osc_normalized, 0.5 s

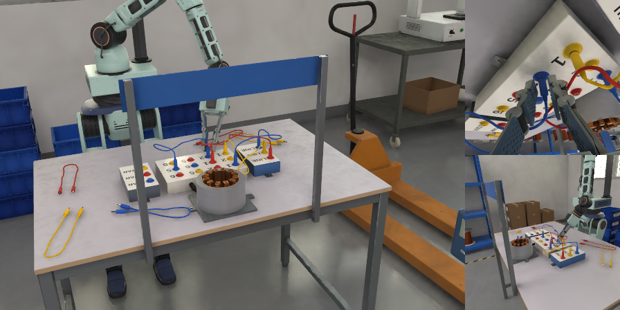R 485 250 881, 46 -32 -83, 57 82 0, 20. Base. Camera 1983 -203 1546, -86 31 -41, 35 94 -3

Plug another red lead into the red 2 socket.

[-0.133, 0.097, 0.257, 0.000, 0.000, 0.000, 0.65, 0.000, 0.000, 0.000]
